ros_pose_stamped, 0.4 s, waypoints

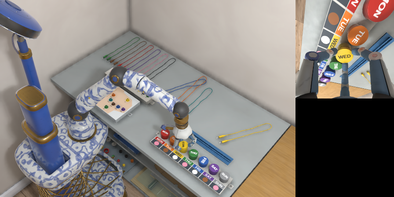R 285 -517 64, 8 -10 -99, 100 -1 8, 41, tips 0 -29 146, 24 15 145, -24 15 145. Base. Camera -625 -1068 1487, 52 45 -73, 67 -74 2
pose: {position: {x: 0.2846, y: -0.5174, z: 0.0636}, orientation: {x: 0.711, y: 0.700, z: -0.007, w: 0.067}}
gripper: {position: 0.0413}
thumb: {thumb_x: 0.0000, thumb_y: -0.0294, thumb_z: 0.1455}
index: {index_x: 0.0242, index_y: 0.0146, index_z: 0.1449}
middle: {middle_x: -0.0240, middle_y: 0.0149, middle_z: 0.1451}
base: {forward: 0.0000, left: 0.0000, turn_left: 0.000}

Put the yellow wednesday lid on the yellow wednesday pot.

pose: {position: {x: 0.2869, y: -0.5197, z: 0.0584}, orientation: {x: 0.711, y: 0.701, z: -0.004, w: 0.058}}
gripper: {position: 0.0269}
thumb: {thumb_x: 0.0000, thumb_y: -0.0201, thumb_z: 0.1426}
index: {index_x: 0.0118, index_y: 0.0082, index_z: 0.1399}
middle: {middle_x: -0.0114, middle_y: 0.0083, middle_z: 0.1402}
